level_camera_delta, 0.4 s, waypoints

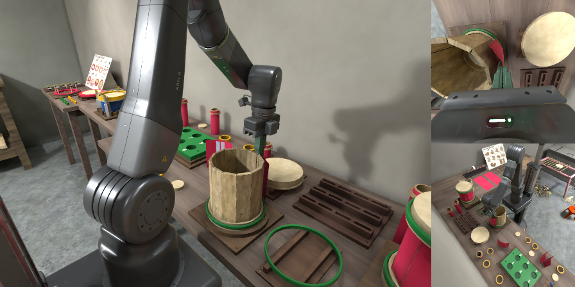R 127 371 677, -3 100 -3, 76 5 65, 0. Base. Camera 1401, -1 44 90, 100 2 0

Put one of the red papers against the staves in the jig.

R493507494500500500501 B500500500
